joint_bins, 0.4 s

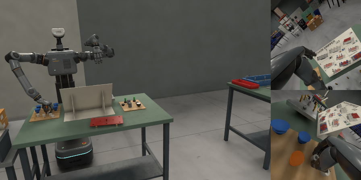R joints 95 59 -141 104 42 13 38, 519 -166 28, 1 0 -100, 34 94 1, 16, tips 17 31 123, 25 63 125, 6 63 124, -13 41 59. L joints 18 91 15 133 86 -88 48, 475 299 426, 0 0 -100, -100 0 0, 96, tips 17 13 122, 29 -106 123, 6 -107 125, -18 -107 121. Torso joints 705. Base. Camera 2308 20 692, -90 32 -29, 34 94 -4

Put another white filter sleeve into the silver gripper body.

148 131 120 141 126 126 139 2 128 128 128 128 128 128 128 128 128 128 129 127 127 127 129 128 128 127 128 255 128 128 128 128 128 128 128 128 128 128 128 128 128 128 128 128
